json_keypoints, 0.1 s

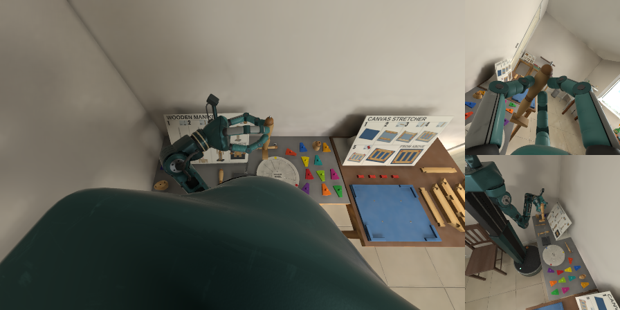R 336 43 1293, 38 -91 14, -92 -38 5, 22, tips 0 -24 153, 16 9 151, -14 8 150. Base. Head 23 64. Camera 87 24 1628, 41 18 -89, 39 -92 0
{"arm": {"points": [289.9, 152.6, 1276.1, 355.4, 51.0, 1291.5, 316.2, 34.9, 1293.6], "thumb": [0.0, -24.3, 153.1], "index": [15.8, 9.1, 151.1], "middle": [-13.9, 8.0, 150.1]}, "base": [0.0, 0.0, 0.000], "head": [0.404, 1.109]}

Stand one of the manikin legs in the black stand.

{"arm": {"points": [289.9, 152.8, 1255.0, 348.5, 48.3, 1270.7, 323.1, 37.9, 1272.1], "thumb": [0.0, -11.4, 147.9], "index": [5.8, 3.1, 145.3], "middle": [-6.1, 3.1, 145.3]}}
